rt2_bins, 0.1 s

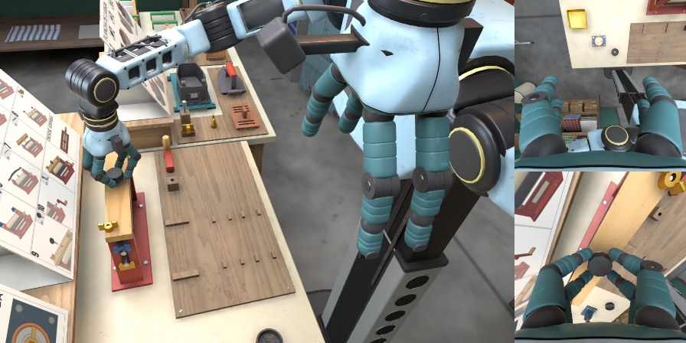R 538 -161 1026, 0 0 -100, -83 -55 0, 21, tips 19 -18 130, 19 19 131, -19 18 130, -19 -19 131. L 272 281 1418, 0 0 -100, 0 -100 0, 112, tips 19 66 131, 19 -66 131, -19 -66 131, -19 66 131. Base. Camera 418 487 1636, -21 -69 -69, -97 22 7

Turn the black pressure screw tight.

0 128 128 128 128 128 128 207 128 129 128 128 126 128 128 127 129 128 130 128 128 128 128 128 128 128 0 128 128 128 128 128 128 128 128 128 128 128 128 128 128 128
